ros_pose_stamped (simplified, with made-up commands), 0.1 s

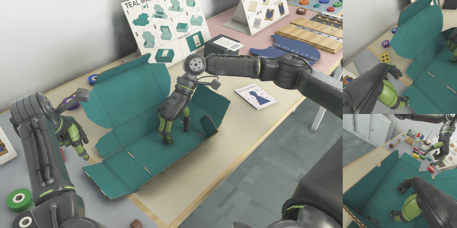R 502 7 18, -16 1 -99, -1 100 1, 57, tips 15 10 124, 24 83 125, 7 81 124, -10 40 66, -22 39 60. L 581 281 83, -31 -22 -93, -91 36 22, 57, tips 15 -11 124, 24 -82 125, 6 -83 125, -10 -40 66, -22 -39 59. Base. Camera 26 482 669, 56 -52 -65, -67 -74 2
right_pose: {position: {x: 0.5022, y: 0.0072, z: 0.0176}, orientation: {x: 0.003, y: -0.997, z: -0.004, w: 0.079}}
right_gripper: {position: 0.0565}
right_thumb: {thumb_x: 0.0154, thumb_y: 0.0102, thumb_z: 0.1243}
right_index: {index_x: 0.0240, index_y: 0.0828, index_z: 0.1252}
right_middle: {middle_x: 0.0067, middle_y: 0.0806, middle_z: 0.1240}
right_ring: {ring_x: -0.0098, ring_y: 0.0399, ring_z: 0.0664}
right_little: {little_x: -0.0217, little_y: 0.0390, little_z: 0.0600}
left_pose: {position: {x: 0.5813, y: 0.2815, z: 0.0826}, orientation: {x: 0.567, y: -0.801, z: 0.001, w: 0.192}}
left_gripper: {position: 0.0569}
left_thumb: {thumb_x: 0.0148, thumb_y: -0.0106, thumb_z: 0.1242}
left_index: {index_x: 0.0238, index_y: -0.0823, index_z: 0.1249}
left_middle: {middle_x: 0.0063, middle_y: -0.0828, middle_z: 0.1251}
left_ring: {ring_x: -0.0100, ring_y: -0.0404, ring_z: 0.0661}
left_little: {little_x: -0.0216, little_y: -0.0387, little_z: 0.0593}
base: {forward: 0.0000, left: 0.0000, turn_left: 0.000}

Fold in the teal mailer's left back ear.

right_pose: {position: {x: 0.5013, y: 0.0045, z: -0.0030}, orientation: {x: 0.001, y: -0.997, z: 0.002, w: 0.083}}
right_gripper: {position: 0.0569}
right_thumb: {thumb_x: 0.0153, thumb_y: 0.0108, thumb_z: 0.1246}
right_index: {index_x: 0.0232, index_y: 0.0834, index_z: 0.1252}
right_middle: {middle_x: 0.0061, middle_y: 0.0834, middle_z: 0.1254}
right_ring: {ring_x: -0.0098, ring_y: 0.0400, ring_z: 0.0666}
right_little: {little_x: -0.0215, little_y: 0.0390, little_z: 0.0601}
left_pose: {position: {x: 0.5991, y: 0.2827, z: 0.0788}, orientation: {x: 0.578, y: -0.787, z: 0.000, w: 0.217}}
left_thumb: {thumb_x: 0.0150, thumb_y: -0.0112, thumb_z: 0.1242}
left_index: {index_x: 0.0238, index_y: -0.0821, index_z: 0.1249}
left_middle: {middle_x: 0.0063, middle_y: -0.0829, middle_z: 0.1251}
left_ring: {ring_x: -0.0100, ring_y: -0.0405, ring_z: 0.0662}
left_little: {little_x: -0.0213, little_y: -0.0386, little_z: 0.0592}
base: {forward: 0.0001, left: 0.0000, turn_left: 0.000}
